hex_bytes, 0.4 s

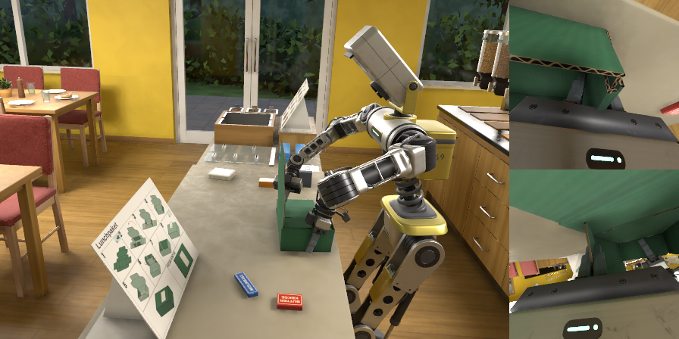R 124 718 1580, -31 57 -76, 93 1 -37, 2. L 202 740 1288, -32 95 -7, -1 -8 -100, 32. Base. Camera 762, 1 34 94, 100 -3 0

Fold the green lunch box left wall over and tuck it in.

800800800800800800FFF7C57F87618A67FD7C3B4C800800800
